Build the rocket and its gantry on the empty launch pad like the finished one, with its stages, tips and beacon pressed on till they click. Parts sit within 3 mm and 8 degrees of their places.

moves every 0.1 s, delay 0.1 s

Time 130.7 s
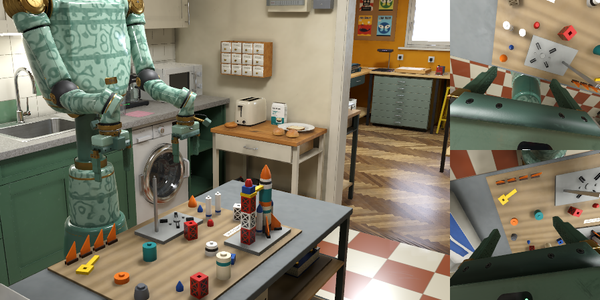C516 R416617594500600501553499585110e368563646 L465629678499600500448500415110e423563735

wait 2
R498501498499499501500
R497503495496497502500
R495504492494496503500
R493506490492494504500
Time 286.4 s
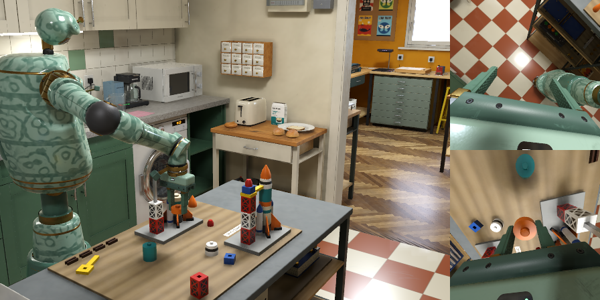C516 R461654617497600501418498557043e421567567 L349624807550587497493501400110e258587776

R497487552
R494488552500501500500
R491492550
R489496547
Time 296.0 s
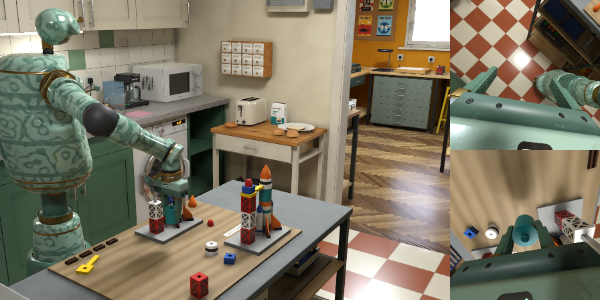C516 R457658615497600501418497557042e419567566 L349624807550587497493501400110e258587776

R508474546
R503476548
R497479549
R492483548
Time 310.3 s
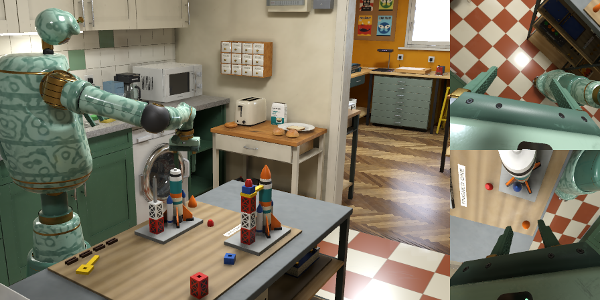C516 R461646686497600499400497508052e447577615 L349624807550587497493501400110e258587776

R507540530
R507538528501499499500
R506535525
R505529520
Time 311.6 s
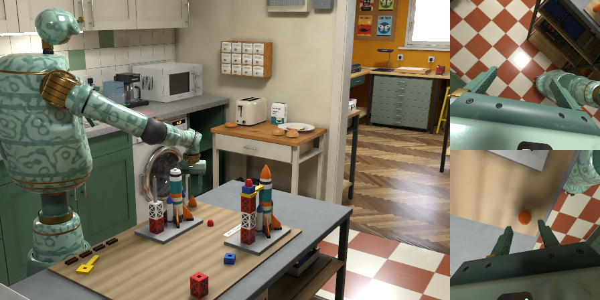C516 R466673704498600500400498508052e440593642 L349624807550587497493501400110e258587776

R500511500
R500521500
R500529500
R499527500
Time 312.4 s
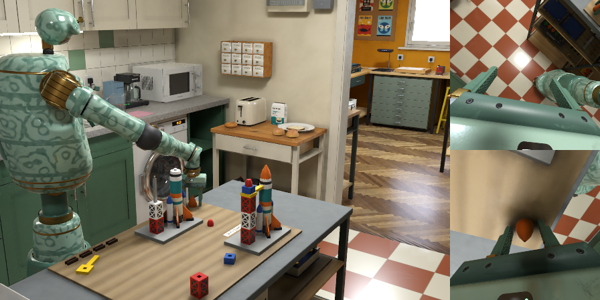C516 R466688704498600500400498508052e435600648 L349624807550587497493501400110e258587776

hold
R500499500500500500460
R500499500500500500460
R500500500500500500465
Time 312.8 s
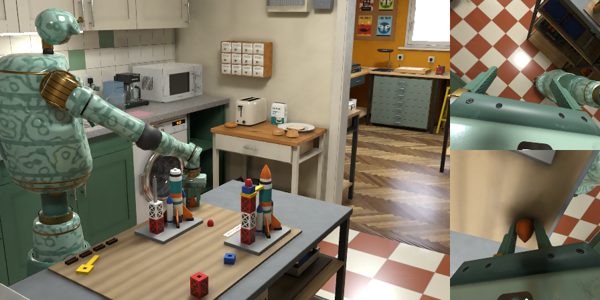C516 R466688704498600500400498508034e435600648 L349624807550587497493501400110e258587776

hold
R499498500
R499491500
R500482499
R499472494500498500500e514484480
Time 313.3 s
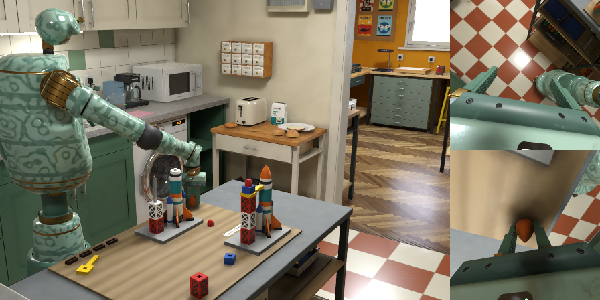C516 R466685704498600500400498508034e435599647 L349624807550587497493501400110e258587776

R497463488500496500500
R496456483500495501500
R495453481500494501500
R494451479500493501500
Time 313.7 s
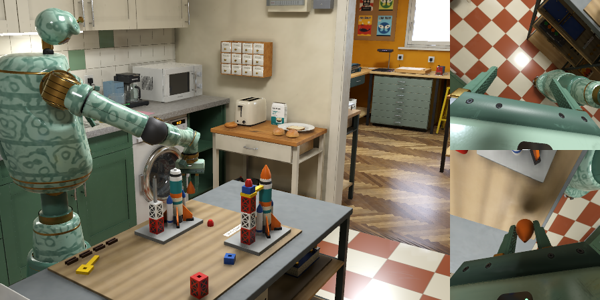C516 R464669698499600500400499502034e442592636 L349624807550587497493501400110e258587776

R494451478499493501500
R494453476499493501500
R493454475499492501500
R493454473499491501500
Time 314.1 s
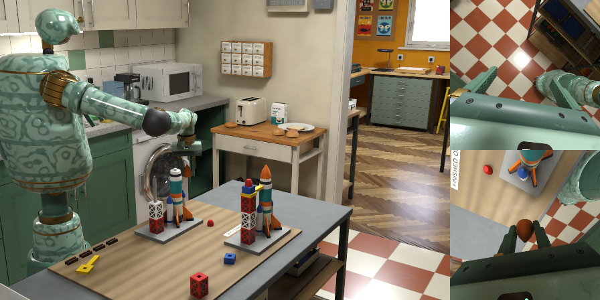C516 R462648689498600500400498491034e446581621 L349624807550587497493501400110e258587776

R493456472500491501500
R492460469500490501500
R491466465499488501500
R490476463499488501500
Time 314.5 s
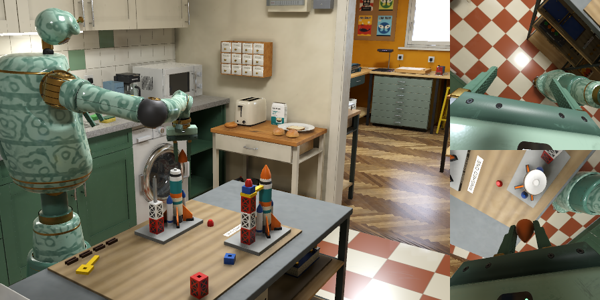C516 R459630676498600500403498476034e446571607 L349624807550587497493501400110e258587776

R490486463499488501500
R492493467500489500500
R494499474500492500500
R496508485499495501500
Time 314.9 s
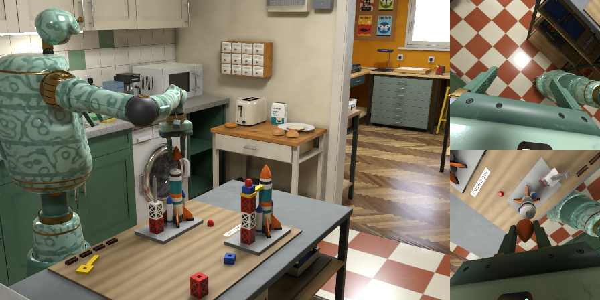C516 R455625661498600500408499461034e441566593 L349624807550587497493501400110e258587776

R498515493
R500515498500499500500
R500511499
R500506499
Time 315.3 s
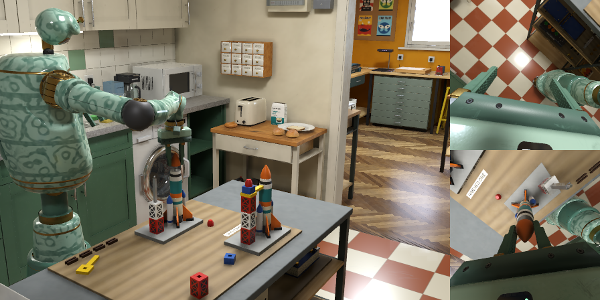C516 R455630659498600499410498457034e439568589 L349624807550587497493501400110e258587776

R500502500
hold
hold
R500501499
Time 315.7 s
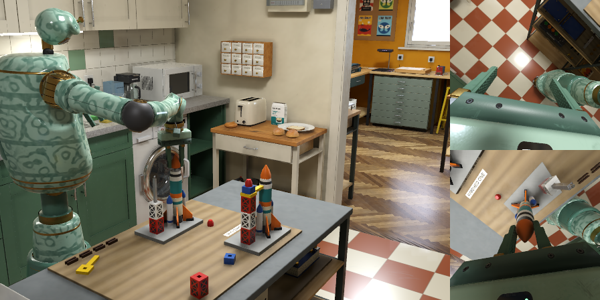C516 R455631659498600499410498457034e439569589 L349624807550587497493501400110e258587776

R499503499
R499504499
R500506500
R500508500
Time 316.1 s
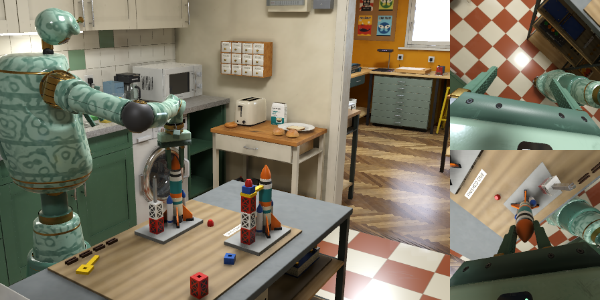C516 R454633658498600500410498458034e439570589 L349624807550587497493501400110e258587776

R500509500
R500508500
R499511499
R500513499
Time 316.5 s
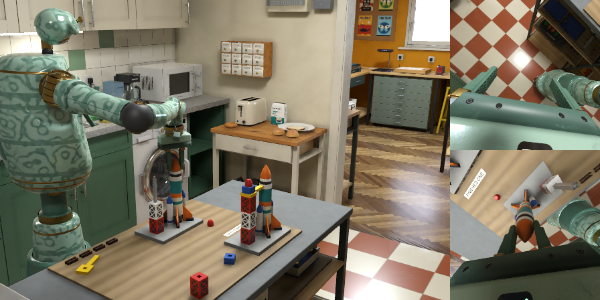C516 R455634659498600500410498457034e439571589 L349624807550587497493501400110e258587776

R500515499
R500515499
hold
hold
R500510499
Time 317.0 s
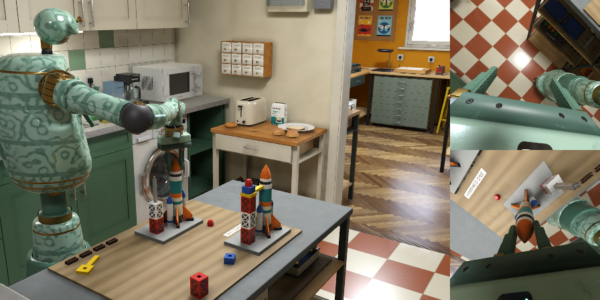C516 R455635659499600500410499457034e438571589 L348624807550587497493501400110e258587776

R500506499
R500503499
R500501499
R499500499
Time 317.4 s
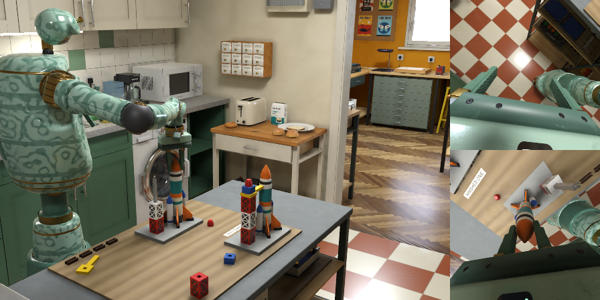C516 R455635658498600500410498457034e438571589 L349624807550587497493501400110e258587776

R499500500499500500513
hold
hold
hold
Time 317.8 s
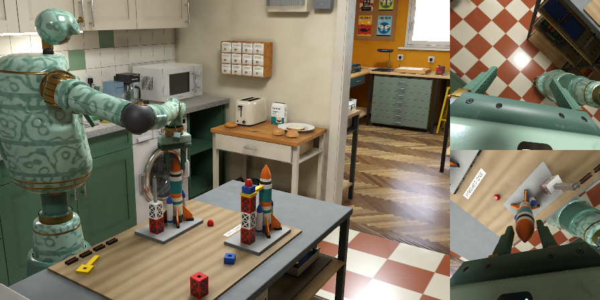C516 R454635658498600499410498457047e439571589 L349624807550587497493501400110e258587776

R500498499
R500491499
R500483499
R501476498
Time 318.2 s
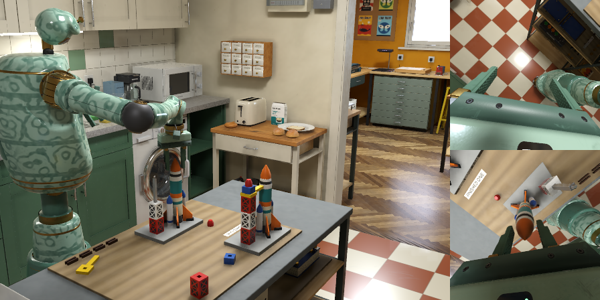C516 R455632658498600499410498457047e439570589 L349624807550587497493501400110e258587776

R501474493
R504481481499498500500
R507492469498496499500
R510503459498496499500
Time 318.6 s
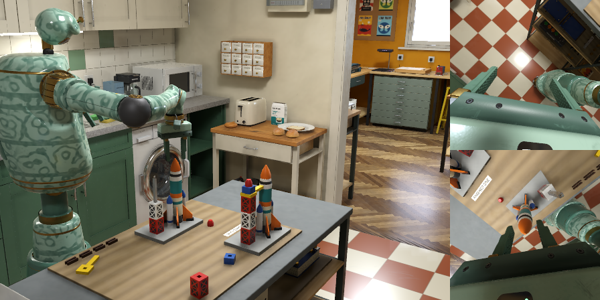C516 R456623653498600498411498455047e437565586 L349624807550587497493501400110e258587776

R511511453497496499500
R511516450497495499500
R511517450497495498500
R511517450497495498500
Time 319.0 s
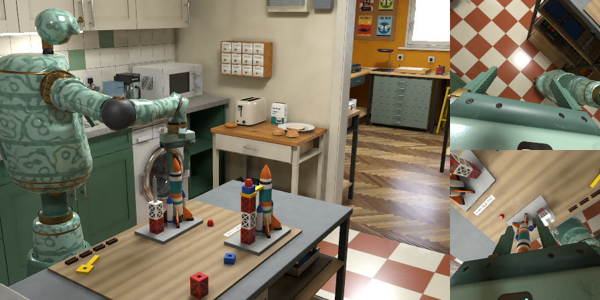C516 R461628633501600495414498449047e428565574 L349624807550587497493501400110e258587776

R511517451497495498505
R511517451497495498500
R512516451497495498500
R512516451497495498500
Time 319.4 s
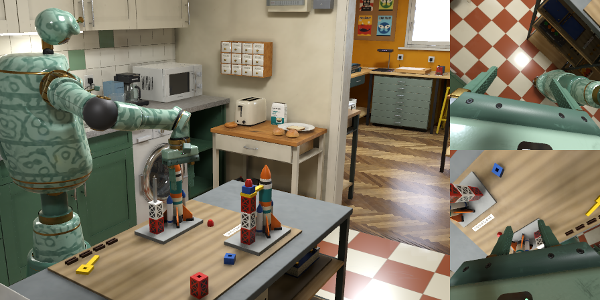C516 R466636612504600492418499443052e418563565 L349624807550587497493501400110e258587776

R511517451497495498500
R511518451497496498500
R511518452497496497500
R511519452497495497500
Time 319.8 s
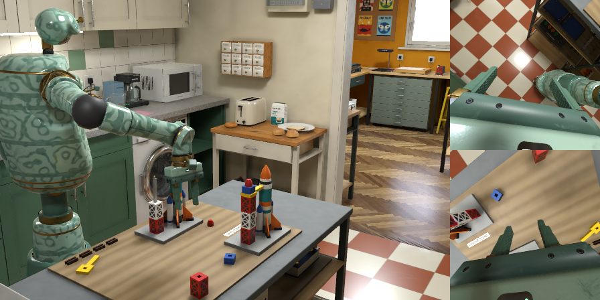C516 R472643590508599488422499438052e412560561 L349624807550587497493501400110e258587776

R511520452498495498500
R511521453498495498500
R511521454497495497500
R511522454497495497500
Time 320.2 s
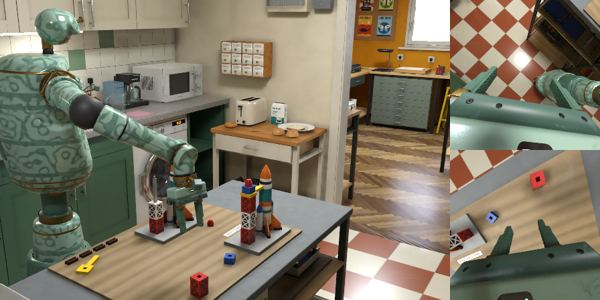C516 R477652570512598486427499432052e411560560 L349624807550587497493501400110e258587776

R511523455498495497500
R510523460498496498500
R509521465498497498500
R507519473499497498500
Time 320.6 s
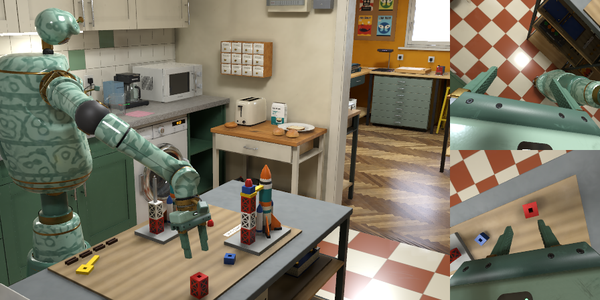C516 R482662551516597484431500428052e414565562 L349624807550587497493501400110e258587776

R505517482499498498500
R503514492e509509508
R501511498
R501506501
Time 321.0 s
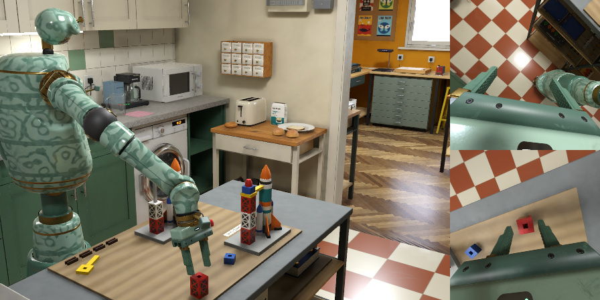C516 R484669544519597483433500426052e418570566 L349624807550587497493501400110e258587776

hold
hold
hold
R500504500
R500510500
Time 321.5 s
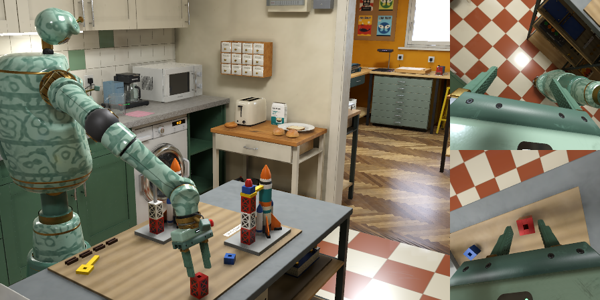C516 R483670544519597483433500426052e419571567 L349624807550587497493501400110e258587776

R500516500
R500519500
R500517500
R499513500
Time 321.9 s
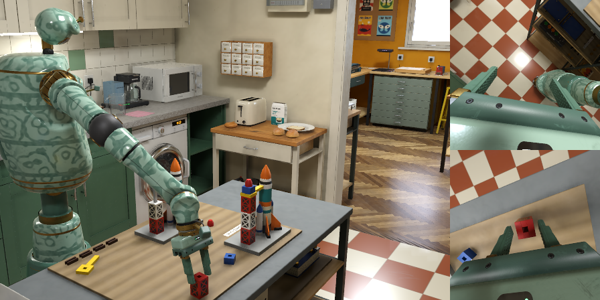C516 R484676544519597483433500426052e421576570 L349624807550587497493501400110e258587776

R500507500
R500503501500500500460
R500500500500500500460
R500500500500500500462
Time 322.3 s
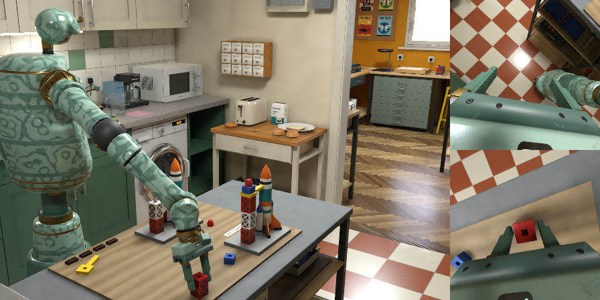C516 R483680544519597483433500426038e422580572 L349624807550587497493501400110e258587776

hold
R500498500
R500491500
R499483501500501500500
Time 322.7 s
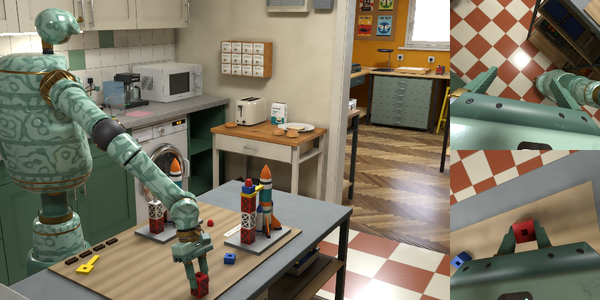C516 R483680544519597483433500426035e422579572 L349624807550587497493501400110e258587776

R496478509500504500500
R491475518500508500500
R486471528500513501500
R482466537500517501500
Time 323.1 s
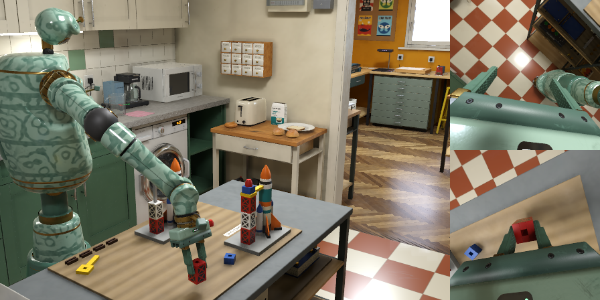C516 R481670549517597481427500432035e418571566 L349624807550587497493501400110e258587776

R480463542500519500500
R478462545501520500500
R478463547501521501500
R478465547500522501500
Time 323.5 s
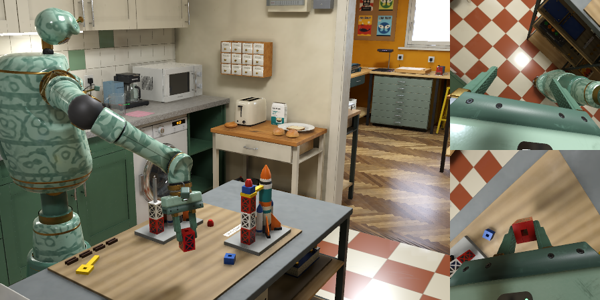C516 R472654568511597477411500455035e410561560 L349624807550587497493501400110e258587776

R478466548500522501500
R477467548501522501500
R476468549501522501500
R476469551500523502500
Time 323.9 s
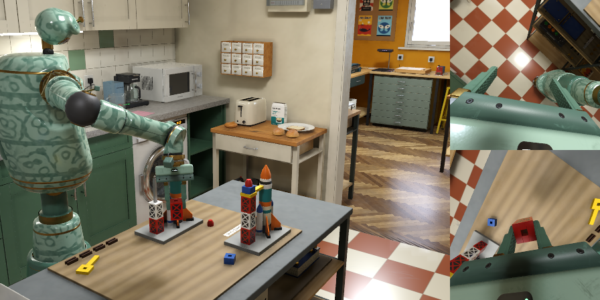C516 R462639588503597475401499486035e409558559 L349624807550587497493501400110e258587776

R476470551500523502500
R476470551500522501500
R476470551501522501500
R476471551501522501500e527503519
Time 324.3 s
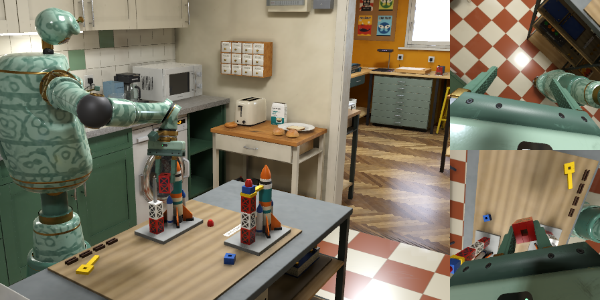C516 R451626609494596474402499519035e415560563 L349624807550587497493501400110e258587776

R477477549500521502500e529499522
R480483545500520502500e528500525
R482491538500517501500e523501522
R485498530501513501500
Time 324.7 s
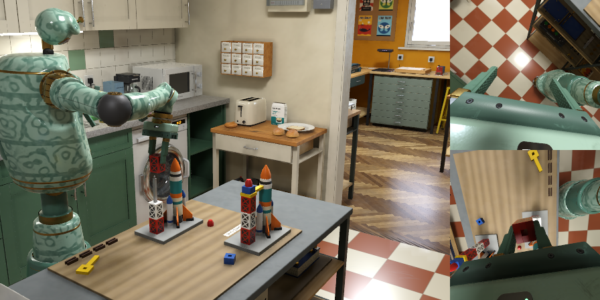C516 R442617629485596476412499548035e426561572 L349624807550587497493501400110e258587776

R491507519501508501500
R496515509500504501500
R498516503
R499512501
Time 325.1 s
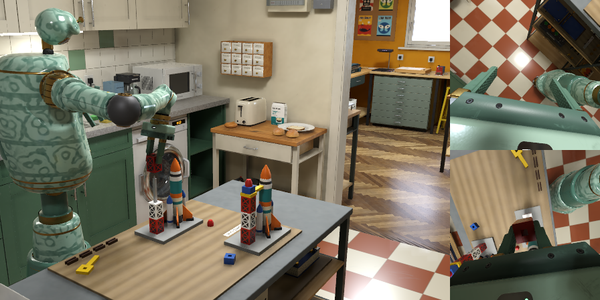C516 R439621635482596477418498557035e431563578 L349624807550587497493501400110e258587776

R499506500
R500502500
hold
hold
R500501499
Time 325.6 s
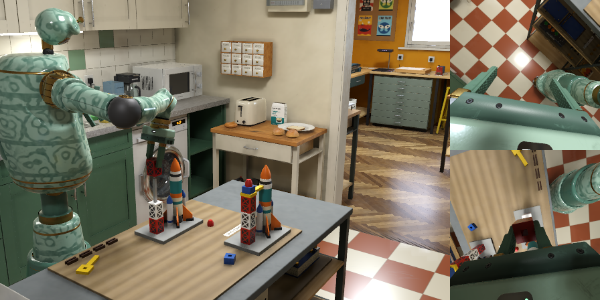C516 R439623636482596478418498557035e432564578 L349624807550587497493501400110e258587776

R500503499
R500505499
R500507500
R500508500
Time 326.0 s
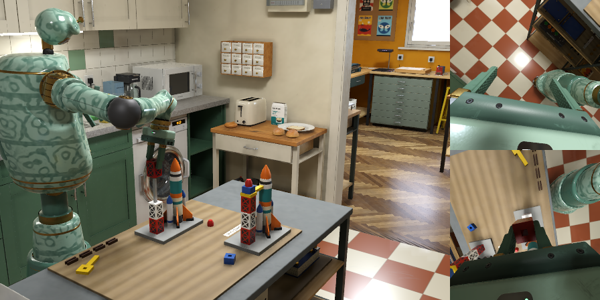C516 R439625635482596478418498557035e431565578 L349624807550587497493501400110e258587776

R500509500
hold
R500502500
hold
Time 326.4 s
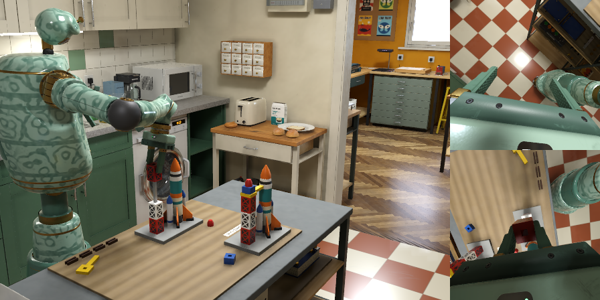C516 R439628635482596478418498557035e431566578 L349624807550587497493501400110e258587776

hold
R500508500
R500518500
R500526499
R500530500501500499500
